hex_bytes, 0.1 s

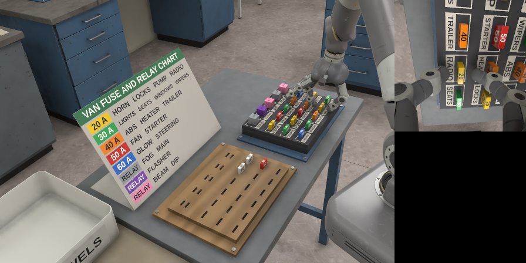R 365 753 1160, -9 99 6, -82 -10 57, 33, tips 0 -29 175, 30 115 165, 0 28 178, -30 113 166. Camera 799, -5 58 81, 100 9 0

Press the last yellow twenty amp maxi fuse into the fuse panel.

8008097B8800800800C5B8008008008008008008008008008008127EE
